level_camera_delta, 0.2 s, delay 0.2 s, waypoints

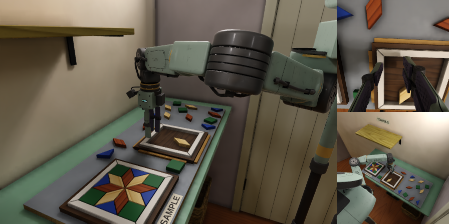R -55 332 669, 1 100 0, 35 0 94, 41. Base. Camera 1164, 1 37 93, 100 -2 0

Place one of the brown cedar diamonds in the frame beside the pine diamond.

R415510500500504501500 B500500500
